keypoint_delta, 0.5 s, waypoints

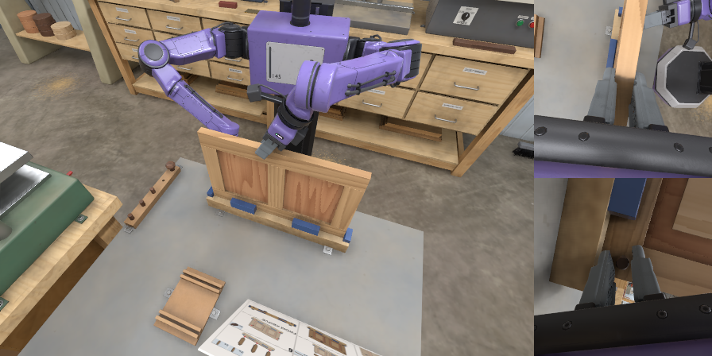R -141 678 534, 3 18 -98, 40 -91 -15, 23. L -8 442 449, -44 88 17, 36 0 93, 20. Base. Camera 752, 0 78 63, 100 1 0

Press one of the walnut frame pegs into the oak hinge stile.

R497488529483509504467505499 L500501500492500482506500518 B500500500
